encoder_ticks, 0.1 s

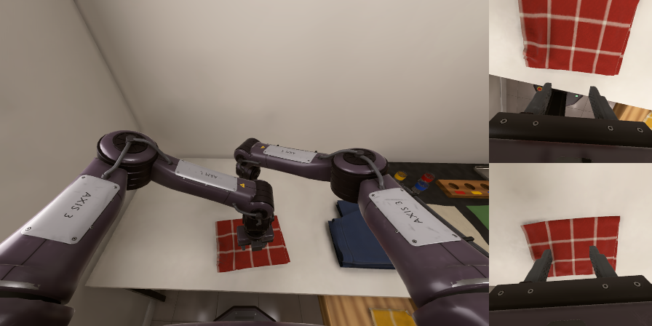R joints 79 4 -104 60 -72 -3 -41, 534 -12 996, 0 0 -100, 12 -99 0, 60. L joints 87 3 -117 97 -64 -6 10, 360 -32 996, 0 1 -100, 13 -99 -1, 60. Torso joints 933. Base. Head 0 46. Camera 138 0 1645, 69 0 -72, 0 -100 0
2947,2099,867,2725,1233,2019,1581,60,3038,2079,721,3146,1318,1981,2167,60,933,0,0,2048,2049,2569

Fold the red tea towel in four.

2946,2098,863,2724,1236,2021,1582,60,3035,2078,720,3142,1319,1980,2165,60,931,0,0,2048,2049,2570
